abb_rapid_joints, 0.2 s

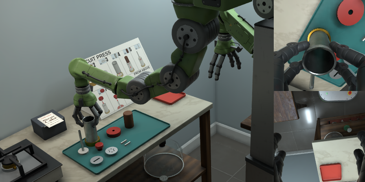R joints 4 -63 90 92 106 164 11, 324 -215 220, 0 0 -100, 0 100 0, 126, tips 18 -74 147, 18 74 147, -18 74 147, -18 -74 147. L joints 17 23 27 52 135 127 155, 581 354 108, 0 0 -100, -79 -61 0, 31, tips 19 23 145, 18 -24 145, -18 -25 145, -18 25 146. Torso joints 844. Base. Camera -708 996 947, 73 -51 -45, -61 -78 -10
T_ROB_R: MoveAbsJ [4.3,-63.5,89.7,91.9,105.6,164.1,11.3], vmax, fine, tool0;
T_ROB_R: g_MoveTo 126.1;
T_ROB_R: Set_thumb [18.4,-73.8,146.7];
T_ROB_R: Set_index [18.4,73.7,146.7];
T_ROB_R: Set_middle [-18.4,73.7,146.7];
T_ROB_R: Set_ring [-18.4,-73.6,146.7];
T_ROB_L: MoveAbsJ [17.3,22.7,27.3,51.5,134.9,127.0,155.4], vmax, fine, tool0;
T_ROB_L: g_MoveTo 31.4;
T_ROB_L: Set_thumb [18.6,23.3,145.1];
T_ROB_L: Set_index [18.4,-24.1,145.3];
T_ROB_L: Set_middle [-18.4,-25.4,145.4];
T_ROB_L: Set_ring [-18.4,25.0,145.7];
Set_torso [844.0];
Set_base [0.0,0.0,0.0];

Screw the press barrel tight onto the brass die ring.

T_ROB_R: MoveAbsJ [4.2,-63.3,89.7,91.6,105.6,164.1,11.4], vmax, fine, tool0;
T_ROB_L: MoveAbsJ [17.3,23.3,25.7,51.3,136.4,124.7,156.7], vmax, fine, tool0;
T_ROB_L: g_MoveTo 16.3;
T_ROB_L: Set_thumb [17.5,-0.9,135.0];
T_ROB_L: Set_index [19.4,12.8,127.4];
T_ROB_L: Set_middle [-17.4,12.8,127.4];
T_ROB_L: Set_ring [-17.4,-14.0,126.6];
Set_base [-0.1,0.1,0.0];
